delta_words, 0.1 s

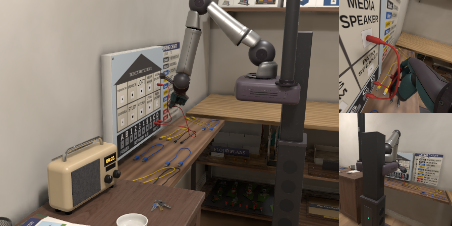R 15 437 1926, -35 89 28, 37 -14 92, 1, tips 17 35 106, 19 56 108, 7 45 62, -10 43 56, -22 42 50. Base. Camera 624, 0 24 97, 100 -1 0

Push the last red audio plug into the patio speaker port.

R left 30 up 4 away 8 tipaway 1 ccw 1 close 1t501510495i502490494m500500500r500500500l500500500
